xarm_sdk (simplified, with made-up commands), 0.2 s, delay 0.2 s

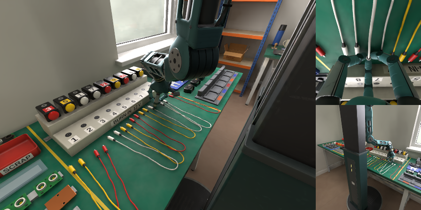R 326 -187 23, 25 0 -97, 50 86 12, 11, tips 0 -13 152, 13 7 152, -13 7 151. Base. Camera -43 304 442, 48 -66 -58, -80 -60 2
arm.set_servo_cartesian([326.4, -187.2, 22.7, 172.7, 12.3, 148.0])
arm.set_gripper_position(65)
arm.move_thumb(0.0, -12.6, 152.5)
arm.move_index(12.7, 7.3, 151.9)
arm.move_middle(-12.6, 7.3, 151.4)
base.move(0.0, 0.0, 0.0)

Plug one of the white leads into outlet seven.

arm.set_servo_cartesian([330.6, -187.5, 30.1, 179.7, 0.6, 148.7])
arm.set_gripper_position(0)
arm.move_thumb(0.0, -9.0, 151.4)
arm.move_index(8.1, 5.5, 150.2)
arm.move_middle(-10.3, 5.8, 150.4)
base.move(-0.2, 0.0, 0.0)
